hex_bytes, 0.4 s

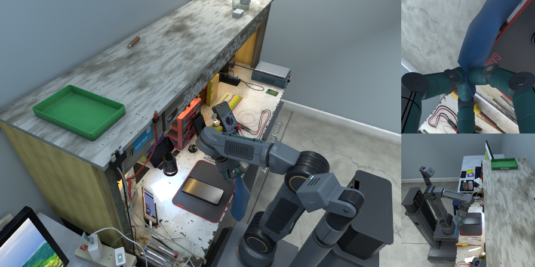R 182 845 674, 48 86 15, -81 38 45, 0, tips 0 -8 144, 7 4 142, -5 0 142. Camera 1689, 3 68 73, 100 -4 0

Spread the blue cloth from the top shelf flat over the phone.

A0C7E97A376762EAA5C82800800800800800800800800800
